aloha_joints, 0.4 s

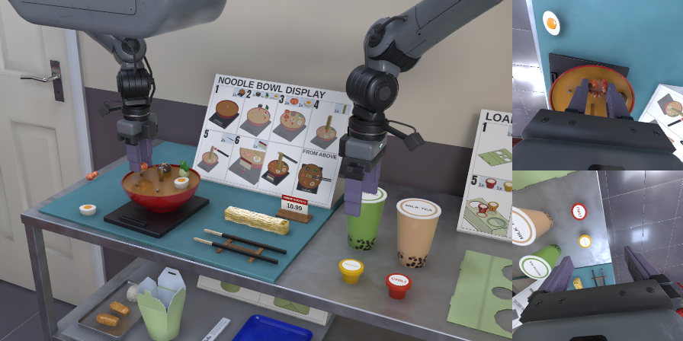R joints 86 63 -132 127 -52 -27 51, 268 -305 1079, 0 0 -100, -100 -7 0, 94. L joints 61 54 -110 102 -49 -25 43, 339 301 982, 1 0 -100, 100 4 1, 34. Torso joints 717. Base. Camera -658 -633 1556, 78 47 -40, 52 -86 1
[1.064, 0.947, -1.916, 1.777, -0.850, -0.436, 0.759, 0.36, 1.500, 1.100, -2.299, 2.216, -0.907, -0.469, 0.895, 1.00, 0.717, 0.000, 0.000, 0.000]

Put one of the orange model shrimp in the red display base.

[1.059, 0.934, -1.918, 1.763, -0.852, -0.436, 0.753, 0.00, 1.500, 1.101, -2.299, 2.216, -0.907, -0.468, 0.893, 1.00, 0.717, 0.000, 0.000, 0.000]
